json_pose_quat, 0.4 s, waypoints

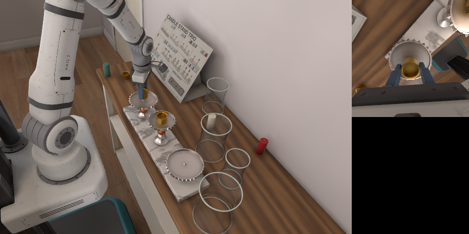R 416 212 157, 0 0 -100, -62 -78 0, 41. Base. Camera 117 -595 865, 36 62 -70, 89 -45 6
{"arm": {"position": [0.416, 0.212, 0.157], "rotation": [0.001, -0.944, 0.329, 0.001], "gripper": 0.041}, "base": [0.000, 0.000, 0.000]}

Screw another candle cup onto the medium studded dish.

{"arm": {"position": [0.417, 0.212, 0.147], "rotation": [0.001, -0.922, 0.388, 0.001], "gripper": 0.035}}
